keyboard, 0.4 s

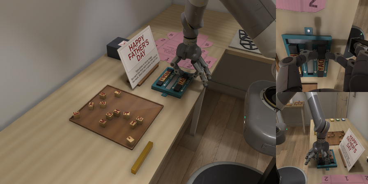R 236 662 950, 3 100 -2, 87 -4 -49, 20, tips 0 -24 158, 30 106 170, 0 20 160, -30 106 170. Camera 697, 0 63 78, 100 0 0

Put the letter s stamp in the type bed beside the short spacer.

> a13 r41 s17 z2 index 0 15 -11 ring 0 15 -11
